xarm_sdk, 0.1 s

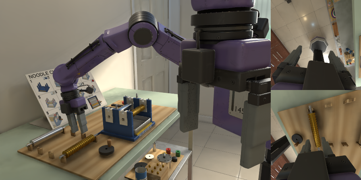R 506 -468 93, -9 14 -99, 52 -84 -17, 40. L 461 158 317, 0 0 -100, 0 -100 0, 94. Base. Camera 673 349 456, -44 -86 -26, -89 46 -4
right.set_servo_cartesian([506.2, -468.0, 92.9, -170.1, 0.2, 31.7])
right.set_gripper_position(361)
left.set_servo_cartesian([461.4, 157.6, 317.4, 180.0, 0.0, 0.1])
left.set_gripper_position(850)
base.move(0.0, 0.0, 0.0)

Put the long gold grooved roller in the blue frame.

right.set_servo_cartesian([506.0, -466.8, 87.4, -170.1, 0.2, 31.7])
left.set_servo_cartesian([461.2, 157.6, 317.5, 180.0, 0.0, 0.1])
